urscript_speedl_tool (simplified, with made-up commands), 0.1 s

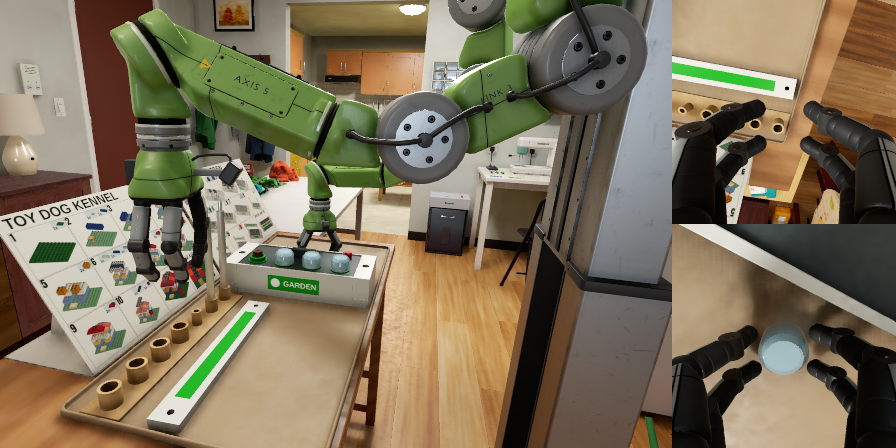R -36 424 1052, 0 100 0, -96 0 -27, 44, tips 18 -30 146, 18 30 146, -18 30 146, -18 -30 146. L -202 204 471, 0 100 0, -3 0 -100, 32, tips 19 24 147, 18 -24 147, -18 -24 147, -18 24 147. Base. Camera 453, 1 29 96, 100 -3 0

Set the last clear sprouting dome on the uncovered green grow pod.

right: speedl(in_tool([0.000, 0.000, 0.000, 0.00, 0.00, 0.00]), a=5)
right: rq_move(177)
right: set_thumb([0.000, 0.039, 0.001])
right: set_index([0.000, -0.047, 0.001])
right: set_middle([0.000, -0.044, 0.001])
right: set_ring([0.000, 0.040, 0.000])
left: speedl(in_tool([0.000, 0.000, 0.000, 0.00, 0.00, 0.00]), a=5)
left: rq_move(190)
left: set_thumb([0.000, 0.000, 0.000])
left: set_index([0.000, 0.000, 0.000])
left: set_middle([0.000, 0.000, 0.000])
left: set_ring([0.000, 0.000, 0.000])
set_base([0.000, 0.000, 0.00])
